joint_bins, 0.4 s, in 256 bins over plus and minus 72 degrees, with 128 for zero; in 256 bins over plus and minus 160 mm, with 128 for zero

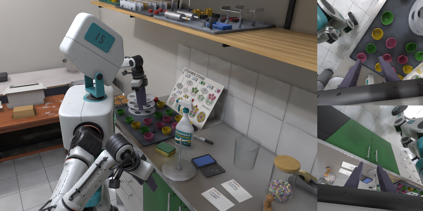R joints 134 114 -88 131 120 -105 -17, 263 -369 212, 34 37 -86, -73 68 1, 44. L joints 149 82 -116 135 115 -100 32, 295 306 189, 13 -6 -99, 39 92 -1, 57. Torso joints 386. Base. Camera 196 -1117 878, 12 89 -43, 99 -12 2

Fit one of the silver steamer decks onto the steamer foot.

128 128 128 128 128 128 128 87 117 161 149 116 112 111 90 88 127 128 128 128
